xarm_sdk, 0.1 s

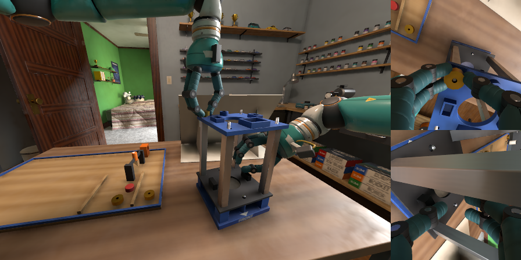R 527 13 97, -23 78 -58, -17 56 81, 21, tips 0 -19 145, 12 19 146, -12 19 146. L 508 118 236, 0 0 -100, 80 -60 0, 14, tips 0 17 144, 12 -13 146, -12 -17 146. Base. Head 19 17. Camera 195 31 285, 90 32 -30, 33 -94 0
right.set_servo_cartesian([526.7, 12.8, 97.1, 125.6, -0.1, -163.4])
right.set_gripper_position(143)
right.move_thumb(0.0, -19.4, 145.3)
right.move_index(11.5, 18.9, 146.5)
right.move_middle(-11.5, 18.9, 146.5)
left.set_servo_cartesian([507.9, 117.5, 236.1, 179.9, -0.1, 53.0])
left.set_gripper_position(96)
left.move_thumb(0.0, 16.6, 144.4)
left.move_index(11.5, -12.6, 145.6)
left.move_middle(-11.5, -16.9, 145.7)
base.move(0.0, 0.0, 0.0)
head.move(19.4, 17.2)

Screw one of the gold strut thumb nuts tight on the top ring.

right.set_servo_cartesian([526.3, 12.6, 93.8, 125.6, -0.2, -163.4])
right.set_gripper_position(196)
right.move_thumb(0.0, -26.6, 147.4)
right.move_index(11.5, 18.8, 146.2)
right.move_middle(-11.5, 18.8, 146.2)
left.set_servo_cartesian([507.8, 116.6, 237.1, 179.9, -0.1, 27.0])
left.set_gripper_position(0)
left.move_thumb(0.0, -12.1, 128.6)
left.move_index(11.5, 10.1, 134.7)
left.move_middle(-11.5, 6.9, 134.8)
base.move(0.0, 0.1, 0.0)
